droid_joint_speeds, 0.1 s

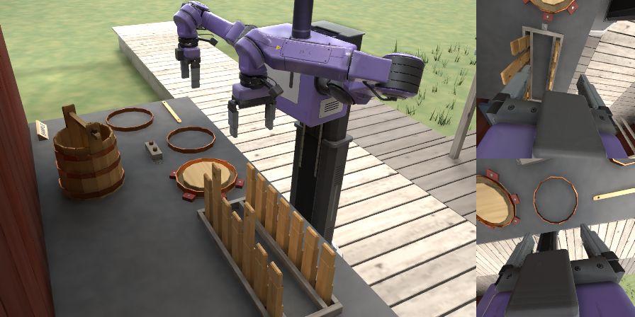R joints 136 77 67 138 -26 -121 111, 330 -249 1053, 0 0 -100, -16 -99 0, 94. L joints 139 59 62 119 -24 -113 -7, 408 224 1087, 0 0 -100, -99 16 0, 94. Torso joints 731. Base. Camera 1002 1007 1595, -49 -70 -52, -82 57 1

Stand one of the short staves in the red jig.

[-0.01, -0.02, 0.00, -0.01, -0.01, 0.01, -0.01, 0.00, -0.09, 0.02, -0.02, 0.06, -0.15, 0.12, -0.03, 0.11, 0.000, 0.000, 0.000, 0.00]
